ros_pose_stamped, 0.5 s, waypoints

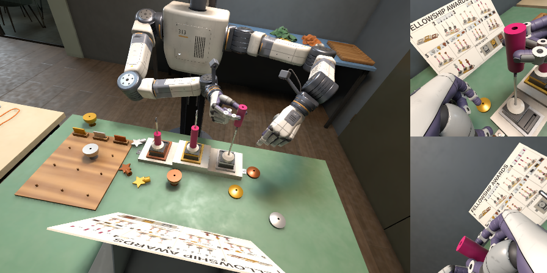R 563 235 1053, 49 87 7, 87 -49 -2, 11, tips 15 28 124, 15 63 125, 7 45 63, -10 43 55, -22 42 51. L 566 330 977, -16 -30 -94, -91 40 2, 23, tips 15 -21 124, 15 -74 125, 6 -44 74, -10 -40 66, -21 -39 59. Base. Camera 1067 156 1417, -72 -2 -69, -14 98 12
right_pose: {position: {x: 0.5633, y: 0.2351, z: 1.0528}, orientation: {x: -0.593, y: -0.340, z: -0.628, w: 0.372}}
right_gripper: {position: 0.0108}
right_thumb: {thumb_x: 0.0151, thumb_y: 0.0278, thumb_z: 0.1240}
right_index: {index_x: 0.0153, index_y: 0.0627, index_z: 0.1249}
right_middle: {middle_x: 0.0067, middle_y: 0.0446, middle_z: 0.0627}
right_ring: {ring_x: -0.0100, ring_y: 0.0434, ring_z: 0.0554}
right_little: {little_x: -0.0219, little_y: 0.0418, little_z: 0.0506}
left_pose: {position: {x: 0.5657, y: 0.3300, z: 0.9772}, orientation: {x: 0.539, y: -0.824, z: 0.085, w: 0.151}}
left_gripper: {position: 0.0230}
left_thumb: {thumb_x: 0.0151, thumb_y: -0.0206, thumb_z: 0.1243}
left_index: {index_x: 0.0152, index_y: -0.0737, index_z: 0.1252}
left_middle: {middle_x: 0.0062, middle_y: -0.0436, middle_z: 0.0741}
left_ring: {ring_x: -0.0098, ring_y: -0.0401, ring_z: 0.0660}
left_little: {little_x: -0.0214, little_y: -0.0389, little_z: 0.0594}
base: {forward: 0.0000, left: 0.0000, turn_left: 0.000}

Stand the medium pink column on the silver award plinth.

right_pose: {position: {x: 0.5632, y: 0.2356, z: 0.9670}, orientation: {x: -0.594, y: -0.341, z: -0.627, w: 0.370}}
right_gripper: {position: 0.0000}
right_thumb: {thumb_x: 0.0161, thumb_y: 0.0391, thumb_z: 0.1212}
right_index: {index_x: 0.0165, index_y: 0.0530, index_z: 0.1220}
right_middle: {middle_x: 0.0066, middle_y: 0.0448, middle_z: 0.0634}
right_ring: {ring_x: -0.0102, ring_y: 0.0437, ring_z: 0.0552}
right_little: {little_x: -0.0215, little_y: 0.0417, little_z: 0.0506}
left_pose: {position: {x: 0.5659, y: 0.3302, z: 0.9769}, orientation: {x: 0.540, y: -0.824, z: 0.085, w: 0.151}}
left_gripper: {position: 0.0233}
left_thumb: {thumb_x: 0.0149, thumb_y: -0.0208, thumb_z: 0.1243}
left_index: {index_x: 0.0151, index_y: -0.0735, index_z: 0.1251}
left_middle: {middle_x: 0.0061, middle_y: -0.0439, middle_z: 0.0737}
left_ring: {ring_x: -0.0098, ring_y: -0.0401, ring_z: 0.0661}
left_little: {little_x: -0.0212, little_y: -0.0389, little_z: 0.0595}
base: {forward: 0.0000, left: 0.0002, turn_left: 0.000}
